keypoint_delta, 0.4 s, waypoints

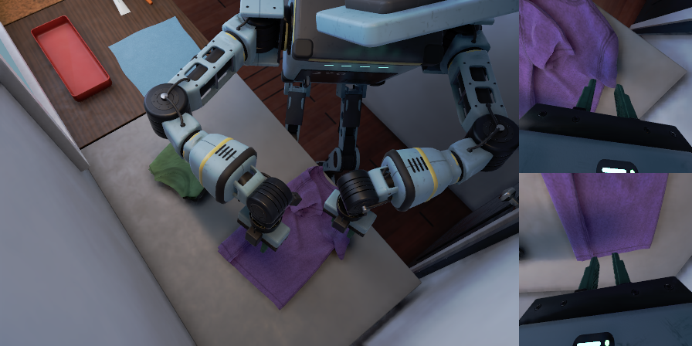R 22 929 251, -8 99 -15, 78 -3 -63, 24. L 235 949 297, 7 100 -6, 78 -9 -62, 34. Base. Camera 1827, 2 90 43, 100 -2 0

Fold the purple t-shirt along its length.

R576565386467490503461498496 L549541496477509530466493515 B500500500
